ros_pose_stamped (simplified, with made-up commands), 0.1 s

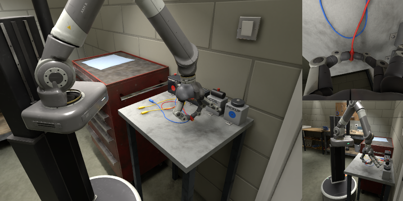R 529 181 894, 12 -2 -99, 82 57 8, 5, tips 0 -17 157, 30 125 157, 0 11 159, -30 126 156. Base. Camera 535 -512 1356, -23 85 -47, 97 23 -5
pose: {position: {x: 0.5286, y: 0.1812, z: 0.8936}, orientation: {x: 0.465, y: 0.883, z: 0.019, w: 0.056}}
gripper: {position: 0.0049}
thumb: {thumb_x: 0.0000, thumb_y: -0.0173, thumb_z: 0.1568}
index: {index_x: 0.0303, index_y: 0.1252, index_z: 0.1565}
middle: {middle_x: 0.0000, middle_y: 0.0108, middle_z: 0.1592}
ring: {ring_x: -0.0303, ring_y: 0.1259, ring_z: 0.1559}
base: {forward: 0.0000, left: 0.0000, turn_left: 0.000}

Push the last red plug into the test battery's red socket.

pose: {position: {x: 0.5108, y: 0.2028, z: 0.9024}, orientation: {x: 0.358, y: 0.931, z: 0.035, w: 0.054}}
gripper: {position: 0.0000}
thumb: {thumb_x: 0.0000, thumb_y: -0.0006, thumb_z: 0.1462}
index: {index_x: 0.0303, index_y: 0.1256, index_z: 0.1561}
middle: {middle_x: 0.0000, middle_y: -0.0163, middle_z: 0.1403}
ring: {ring_x: -0.0303, ring_y: 0.1261, ring_z: 0.1557}
